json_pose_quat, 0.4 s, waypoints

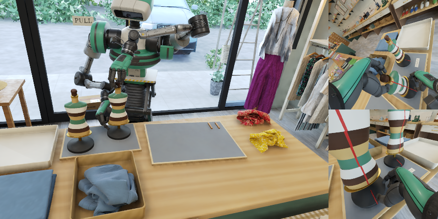R 444 -46 39, 32 52 -79, 85 -53 -1, 21, tips 16 21 124, 15 72 125, 6 43 74, -10 41 66, -21 39 59. L 468 -1 288, 0 0 -100, -92 40 0, 34, tips 15 -22 124, 24 -71 126, 6 -71 125, -10 -40 65, -22 -39 59. Base. Camera 1429 239 697, -88 -2 -48, -6 100 7
{"right": {"position": [0.444, -0.046, 0.039], "rotation": [0.160, -0.827, -0.458, -0.283], "gripper": 0.021, "thumb": [0.016, 0.021, 0.124], "index": [0.015, 0.072, 0.125], "middle": [0.006, 0.043, 0.074], "ring": [-0.010, 0.041, 0.066], "little": [-0.021, 0.039, 0.059]}, "left": {"position": [0.468, -0.001, 0.288], "rotation": [0.002, 0.548, -0.837, 0.001], "gripper": 0.034, "thumb": [0.015, -0.022, 0.124], "index": [0.024, -0.071, 0.126], "middle": [0.006, -0.071, 0.125], "ring": [-0.010, -0.040, 0.065], "little": [-0.022, -0.039, 0.059]}, "base": [0.000, 0.000, 0.000]}

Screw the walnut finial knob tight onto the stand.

{"right": {"position": [0.444, -0.047, 0.034], "rotation": [0.161, -0.829, -0.458, -0.277], "gripper": 0.023, "thumb": [0.011, 0.022, 0.124], "index": [0.015, 0.073, 0.126], "ring": [-0.010, 0.040, 0.065]}, "left": {"position": [0.469, -0.003, 0.287], "rotation": [0.002, 0.849, -0.529, 0.000], "index": [0.024, -0.072, 0.125], "middle": [0.006, -0.069, 0.125], "ring": [-0.010, -0.040, 0.066], "little": [-0.021, -0.039, 0.058]}}
